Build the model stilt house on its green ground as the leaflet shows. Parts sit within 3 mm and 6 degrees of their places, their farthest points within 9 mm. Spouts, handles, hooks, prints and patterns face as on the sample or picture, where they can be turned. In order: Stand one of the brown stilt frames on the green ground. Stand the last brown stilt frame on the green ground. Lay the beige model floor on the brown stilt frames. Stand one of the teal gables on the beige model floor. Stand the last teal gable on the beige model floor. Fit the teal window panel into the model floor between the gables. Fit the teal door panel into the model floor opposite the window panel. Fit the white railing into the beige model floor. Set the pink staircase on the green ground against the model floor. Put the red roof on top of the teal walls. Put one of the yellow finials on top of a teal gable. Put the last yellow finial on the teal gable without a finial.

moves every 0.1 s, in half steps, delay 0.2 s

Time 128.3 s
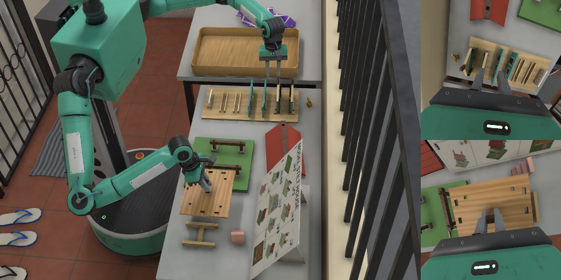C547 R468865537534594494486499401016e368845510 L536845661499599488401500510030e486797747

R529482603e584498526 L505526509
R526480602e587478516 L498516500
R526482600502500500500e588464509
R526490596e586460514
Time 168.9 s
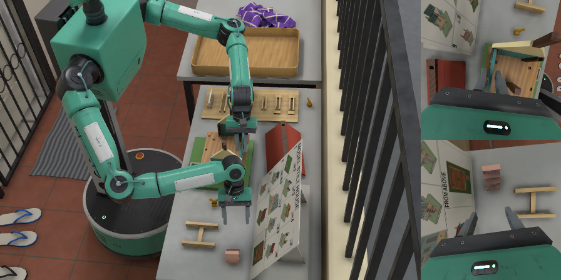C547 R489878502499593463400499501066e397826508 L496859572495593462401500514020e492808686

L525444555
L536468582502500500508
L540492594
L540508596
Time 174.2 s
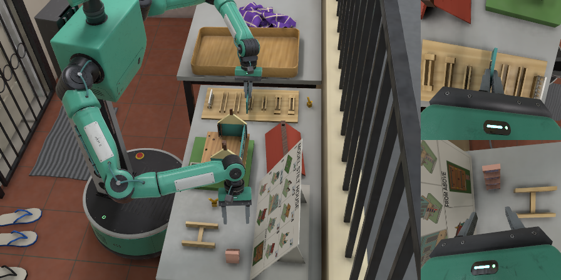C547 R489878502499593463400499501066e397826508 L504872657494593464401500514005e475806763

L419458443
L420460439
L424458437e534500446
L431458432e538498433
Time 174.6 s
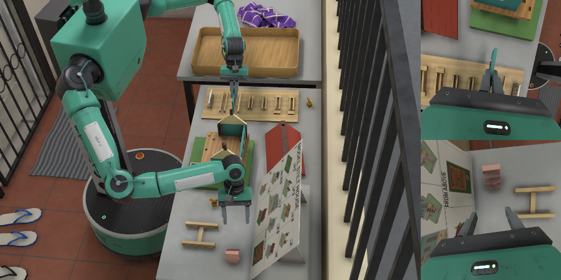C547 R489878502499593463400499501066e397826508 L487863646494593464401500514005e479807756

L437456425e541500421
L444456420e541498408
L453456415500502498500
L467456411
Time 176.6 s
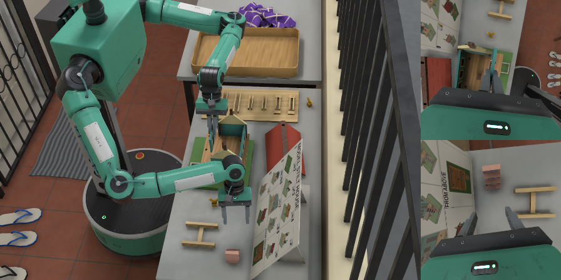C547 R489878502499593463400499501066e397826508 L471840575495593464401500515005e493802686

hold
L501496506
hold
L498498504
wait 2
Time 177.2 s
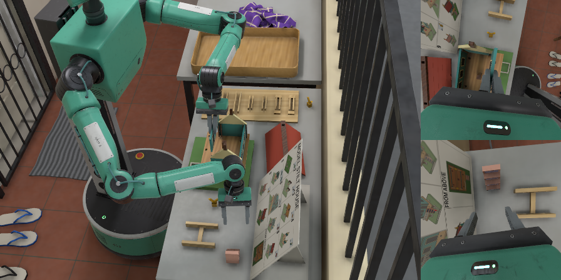C547 R489878502499593463400499501066e397826508 L471840576495593464401500515005e493802686

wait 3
L500504502508500499500
L502510504512500499500
L502512502508500499500
L500514502
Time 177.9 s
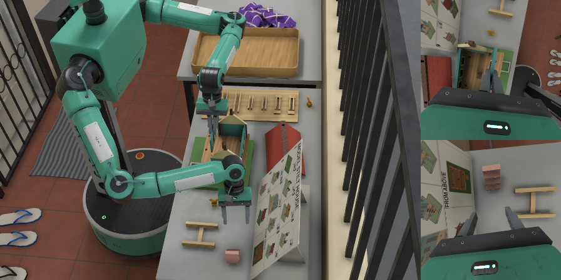C547 R489878502499593463400499501066e397826508 L471842576495595469401500515005e493801684

L498512502
L498506500
L498504502496500500500
L498506504492500501500
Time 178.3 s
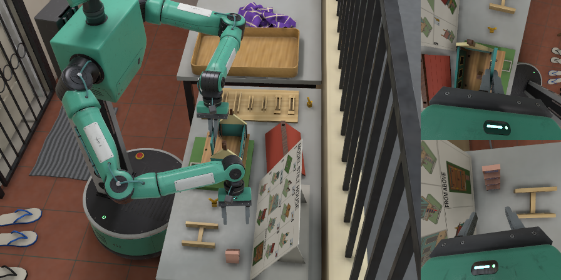C547 R489878502499593463400499501066e397826508 L472844576495595470401500515005e492802683

L501512506492500501500
L499514506494500501500
L497508504
hold
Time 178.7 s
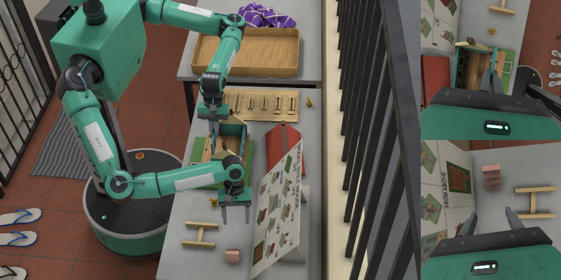C547 R489878502499593463400499501066e397826508 L472847576495593465401500515005e492805687

hold
L498514502
L498530504
L498540504
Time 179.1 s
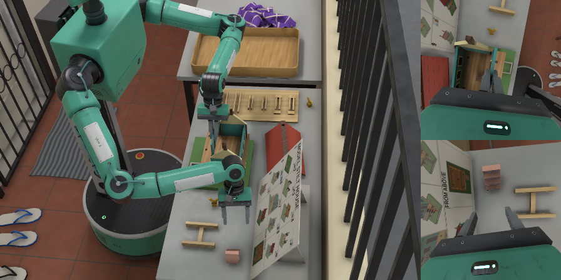C547 R489878502499593463400499501066e397826508 L472849576495593465401500515005e492806687

L498542504
L498540502
L498538502
L498528502
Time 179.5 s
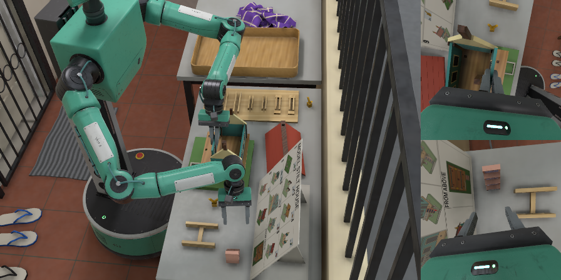C547 R489878502499593463400499501066e397826508 L472858576495593465401500515005e491811688

L498520504
L498514504
L498510504
hold
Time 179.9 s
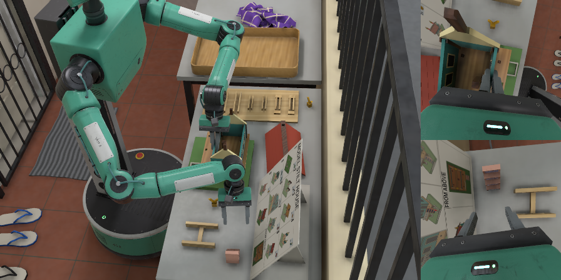C547 R489878502499593463400499501066e397826508 L472864576495593464401500515005e490814688

hold
L498500502500500500515
hold
hold
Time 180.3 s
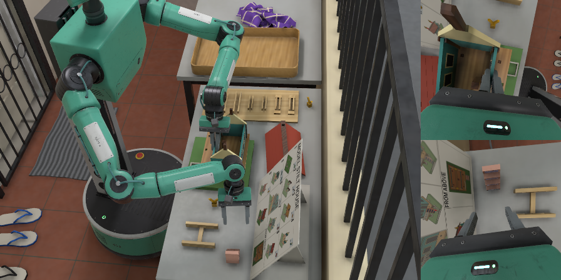C547 R489878502499593463400499501066e397826508 L472864576495593464401500515018e490814688

L498496504
hold
hold
hold
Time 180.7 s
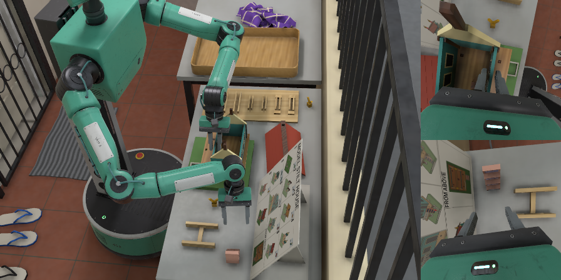C547 R489878502499593463400499501066e397826508 L472864576495593464401500515020e490814688

hold
L498476502
L498454504
L491446523
L482452549
L473470576502500500500
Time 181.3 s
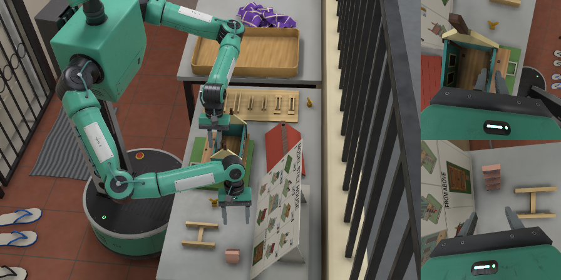C547 R489878502499593463400499501066e397826508 L472858577495593464401500515020e492810690

L467490595502500500508e507494578
L464504601e502500586
L464510603502500502500
L468512605
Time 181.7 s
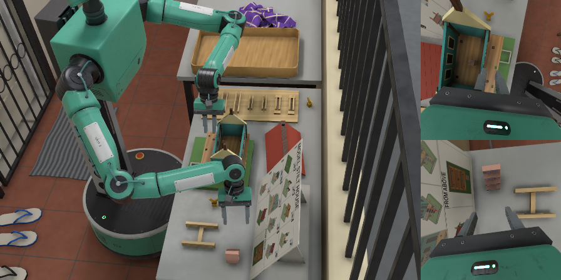C547 R489878502499593463400499501066e397826508 L466853594495593465401501515028e493808706

L472512604502500500500
L477512606502500500500
L481512607
L487512606
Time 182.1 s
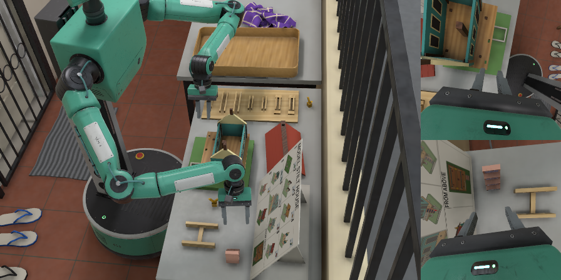C547 R489878502499593463400499501066e397826508 L460856617496594466401501515028e491810727

L493512608504500500500e463482609
L499512607
L505510606
L511510605
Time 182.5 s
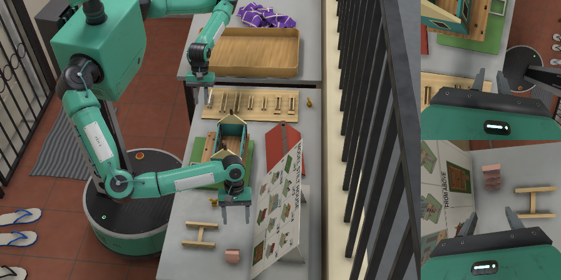C547 R489878502499593463400499501066e397826508 L458859640496594467401501515028e482807751

L515512605502500502500
L518514603
L520520602502500500500
L517534593
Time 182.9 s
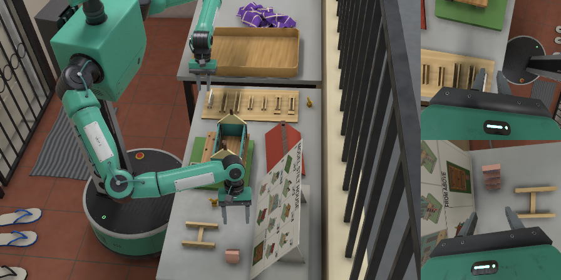C547 R489878502499593463400499501066e397826508 L461861663495595468401500515028e465800776

L514548579504500500500
L508556553
L505556528
L501544510e505506495
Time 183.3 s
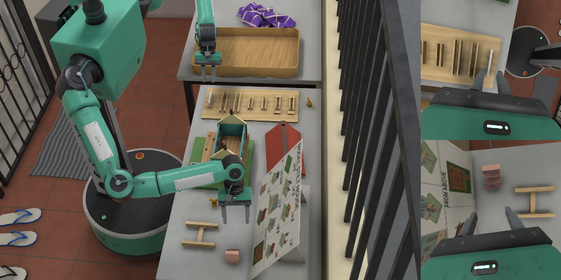C547 R489878502499593463400499501066e397826508 L466870682496595469401500515028e452796788

L498530502
L498514498500500498500
L498504500
hold
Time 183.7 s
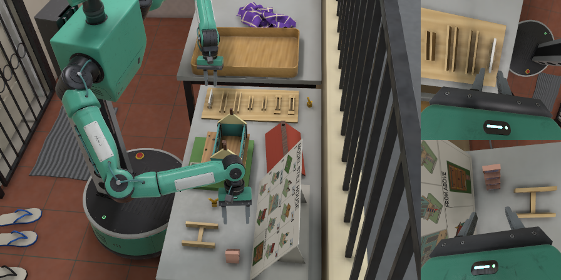C547 R489878502499593463400499501066e397826508 L466879684496595469401500515028e452797787

hold
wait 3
L498498496
hold
hold
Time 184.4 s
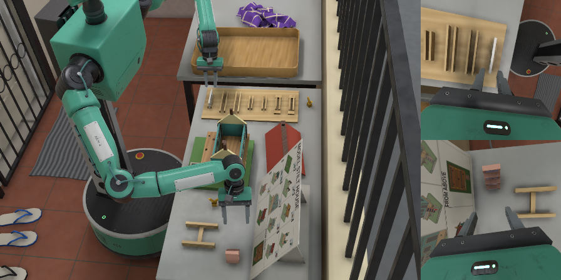C547 R489878502499593463400499501066e397826508 L466879683496595469401501515028e452797787

hold
L498516496500500502500
L497532492
L497538488498498502500
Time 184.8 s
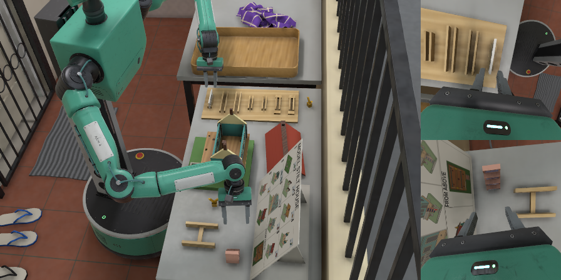C547 R489878502499593463400499501066e397826508 L466880683496595470401500515028e453798786

L497534488498498502500
L495528493
L497518494
R498498500
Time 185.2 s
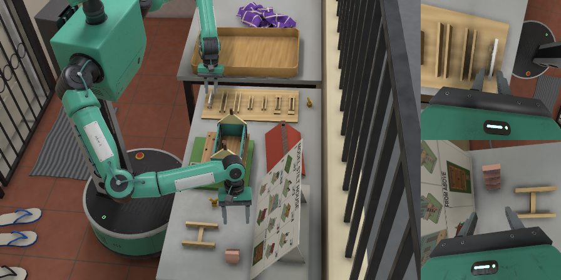C547 R489878502499593463400499501066e397826508 L466888681494595469401498514028e456802784

hold
L498498500500500500472
hold
hold
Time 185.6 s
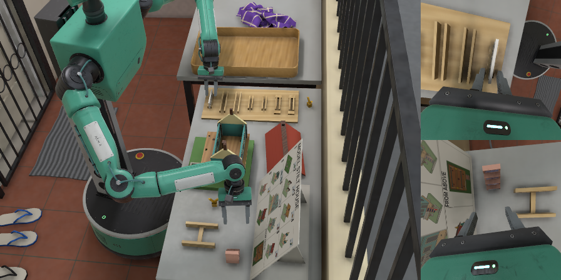C547 R489878502499593463400499501066e397826508 L466889680494595469401498514020e456803783

hold
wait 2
L498484500
L498466496
L498454482
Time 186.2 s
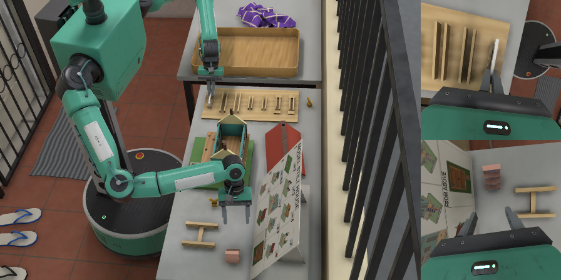C547 R489878502499593463400499501066e397826508 L466889680494595469401498514005e456802783

L499448462
L498450432e555512451
L499456409
L498462398500502498500
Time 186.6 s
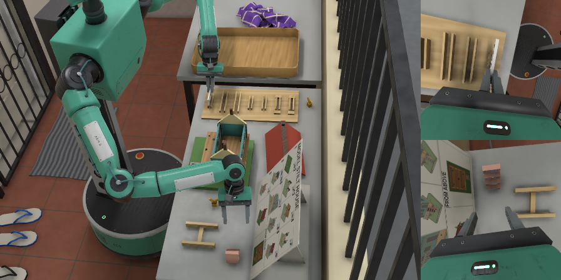C547 R489878502499593463400499501066e397826508 L466879674494595469401498514005e461802779

L497466396
L497470396
L497470396e565518391
L497470394500500498500
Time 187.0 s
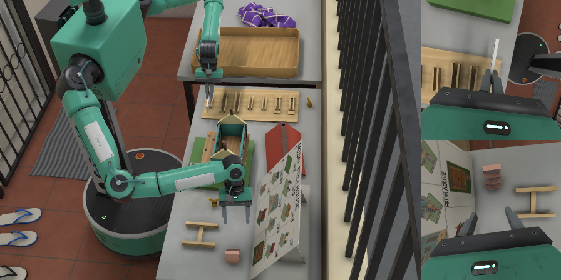C547 R489878502499593463400499501066e397826508 L465871652494595469401499515005e477809759

L497468394
L497470396
L498470398
L498476400e527498392
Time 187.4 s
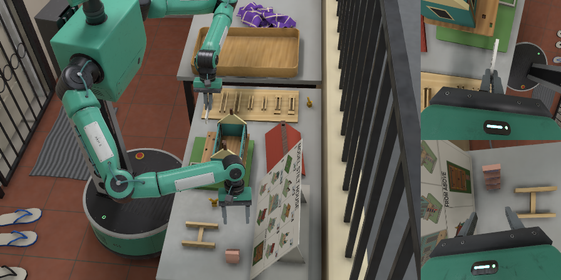C547 R489878502499593463400499501066e397826508 L465865629495595469401499515005e488812733

L498484403498500498500
L497504426
L498522450
L499528478
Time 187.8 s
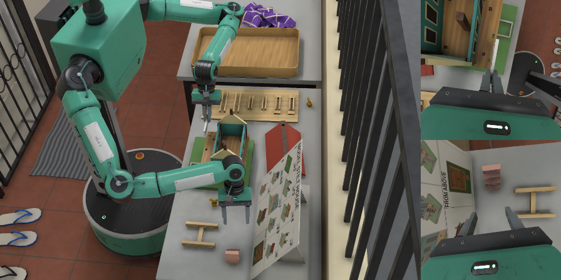C547 R489878502499593463400499501066e397826508 L464861607495595469401500515005e492812712

L498524496
L498514504
hold
L498498502
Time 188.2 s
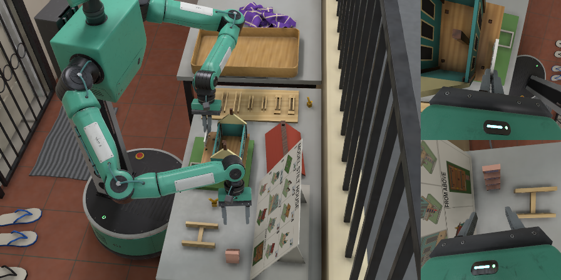C547 R489878502499593463400499501066e397826508 L464867602495595469401500515005e491815709

hold
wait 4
L498498504
hold
hold
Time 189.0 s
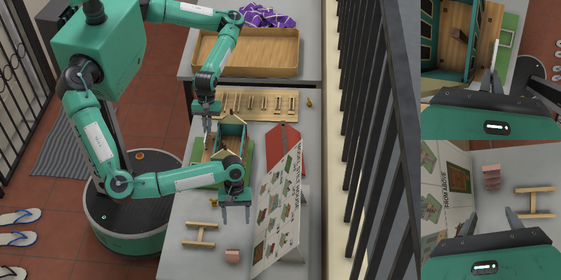C547 R489878502499593463400499501066e397826508 L464867602496595469401500515005e491815709

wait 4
L500504504
L502510504502502498500
L502512502
L500510502500500500500
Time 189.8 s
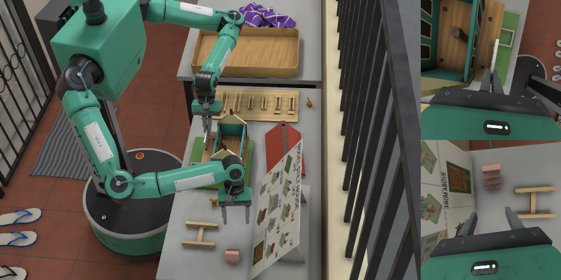C547 R489878502499593463400499501066e397826508 L464868603496595469401501515005e491816709

L500510502
L500512502
L498512502
L498512502
